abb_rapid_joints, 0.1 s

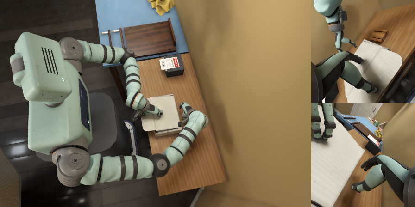R joints 71 26 -69 54 128 -69 -37, 537 -19 88, -14 1 -99, 7 100 0, 51, tips 13 7 105, 18 70 105, 3 71 105. L joints 52 24 -64 119 69 -124 118, 363 -10 124, -13 3 -99, -97 21 14, 81, tips 13 5 104, 17 -87 105, 4 -89 106. Torso joints 273. Base. Camera 325 -317 1127, 7 34 -94, 98 -20 0
T_ROB_R: MoveAbsJ [70.8,25.9,-69.3,54.4,128.3,-68.6,-36.8], vmax, fine, tool0;
T_ROB_R: g_MoveTo 50.5;
T_ROB_R: Set_thumb [12.9,7.4,104.6];
T_ROB_R: Set_index [17.6,70.3,105.1];
T_ROB_R: Set_middle [3.1,70.8,105.2];
T_ROB_L: MoveAbsJ [52.4,23.8,-64.1,119.4,69.1,-124.3,118.2], vmax, fine, tool0;
T_ROB_L: g_MoveTo 80.6;
T_ROB_L: Set_thumb [13.1,5.4,103.7];
T_ROB_L: Set_index [17.5,-86.9,105.0];
T_ROB_L: Set_middle [3.7,-88.6,105.5];
Set_torso [273.3];
Set_base [0.0,0.0,0.0];

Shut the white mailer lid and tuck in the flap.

T_ROB_R: MoveAbsJ [70.5,25.9,-69.4,54.6,127.9,-68.3,-36.8], vmax, fine, tool0;
T_ROB_R: g_MoveTo 49.9;
T_ROB_R: Set_thumb [12.7,7.6,104.6];
T_ROB_R: Set_index [17.5,69.7,105.3];
T_ROB_R: Set_middle [3.0,70.4,105.5];
T_ROB_L: MoveAbsJ [52.0,24.1,-64.7,120.0,67.3,-123.5,117.5], vmax, fine, tool0;
T_ROB_L: g_MoveTo 80.0;
T_ROB_L: Set_thumb [13.8,4.4,104.3];
T_ROB_L: Set_index [17.7,-87.6,105.1];
T_ROB_L: Set_middle [3.7,-88.4,105.5];
